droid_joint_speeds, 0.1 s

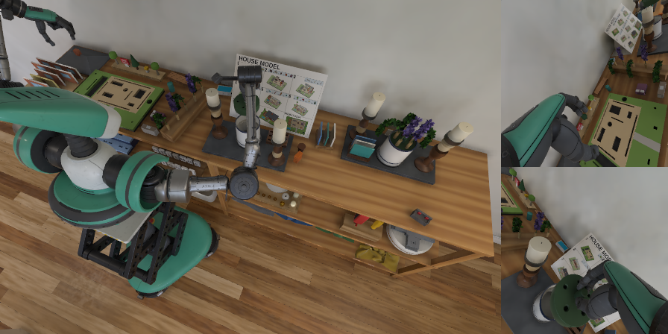R joints 85 71 -31 97 89 -96 0, 510 -371 1102, 0 0 -100, 92 39 0, 10, tips 16 33 124, 24 58 126, 6 57 125, -10 43 56, -22 42 51. L joints 107 69 -41 78 97 -108 -20, 478 429 1178, 1 0 -100, -82 58 -1, 64, tips 14 -7 125, 24 -86 126, 7 -86 125, -10 -40 66, -21 -39 60. Torso joints 173. Base. Camera -138 -660 1815, 45 20 -87, 37 -93 -2

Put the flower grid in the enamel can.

[-0.58, 0.21, 0.00, -0.04, 0.11, 0.59, -0.41, 1.00, 0.000, 0.000, 0.000, 0.000, 0.000, 0.000, 0.000, 0.000, 0.000, 0.000, 0.000, 0.000, 0.000, 0.000, 0.000, 0.00, 0.00, 0.00, 0.01, 0.00, 0.00, 0.00, 0.33, 0.000, 0.000, 0.000, 0.000, 0.000, 0.000, 0.000, 0.000, 0.000, 0.000, 0.000, 0.000, 0.000, 0.000, 0.000, 0.000, 0.000, 0.000, 0.00]
